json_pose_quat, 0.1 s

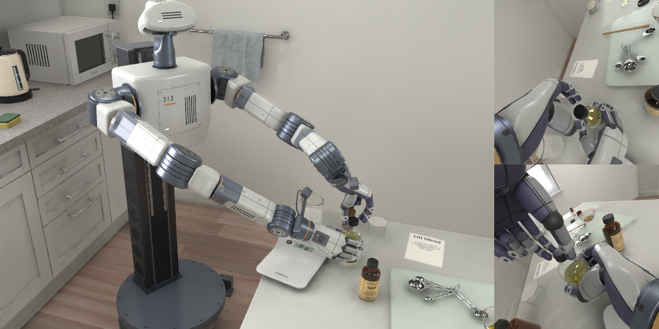R 715 186 70, 12 90 -42, 99 -13 0, 47, tips 16 15 124, 21 75 125, 4 78 125, -12 80 122, -27 74 109. L 714 182 143, 0 -1 -100, -33 -94 1, 40, tips 15 -19 124, 23 -74 125, 7 -74 125, -10 -41 66, -21 -39 59. Base. Camera 1339 -783 844, -67 60 -44, 66 75 2
{"right": {"position": [0.715, 0.186, 0.070], "rotation": [0.354, -0.635, -0.556, -0.404], "gripper": 0.047, "thumb": [0.016, 0.015, 0.124], "index": [0.021, 0.075, 0.125], "middle": [0.004, 0.078, 0.125], "ring": [-0.012, 0.080, 0.122], "little": [-0.027, 0.074, 0.109]}, "left": {"position": [0.714, 0.182, 0.143], "rotation": [0.006, 0.986, -0.166, 0.003], "gripper": 0.040, "thumb": [0.015, -0.019, 0.124], "index": [0.023, -0.074, 0.125], "middle": [0.007, -0.074, 0.125], "ring": [-0.010, -0.041, 0.066], "little": [-0.021, -0.039, 0.059]}, "base": [0.000, 0.000, 0.000]}

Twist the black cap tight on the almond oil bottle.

{"right": {"position": [0.715, 0.184, 0.069], "rotation": [0.352, -0.637, -0.553, -0.405], "gripper": 0.032, "thumb": [0.018, 0.060, 0.107], "index": [0.020, 0.050, 0.118], "middle": [0.004, 0.064, 0.122], "ring": [-0.012, 0.072, 0.121], "little": [-0.027, 0.073, 0.109]}, "left": {"position": [0.713, 0.180, 0.143], "rotation": [0.002, 1.000, -0.027, 0.000], "gripper": 0.039, "thumb": [0.015, -0.020, 0.124]}}
